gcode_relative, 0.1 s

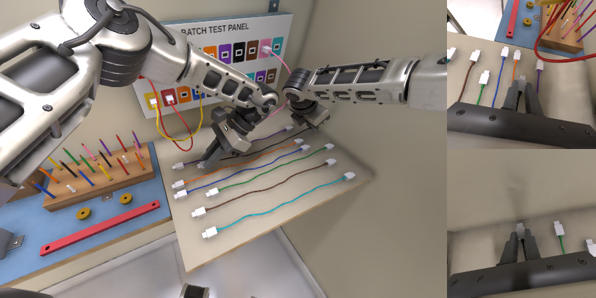R 617 -209 41, 36 -50 -79, -81 -58 0, 15. L 413 102 40, -34 57 -74, 86 52 0, 15. Base. Head 9 46. Camera 120 13 396, 69 11 -71, 15 -99 0

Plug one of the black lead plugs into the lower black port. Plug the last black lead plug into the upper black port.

T1 G91 G1 X-10.0 Y-4.9 Z7.8 A0.0 B0.0 C3.2 S0.0
T2 G91 G1 X-8.3 Y-7.3 Z7.8 A-0.1 B0.2 C-3.1 S0.0
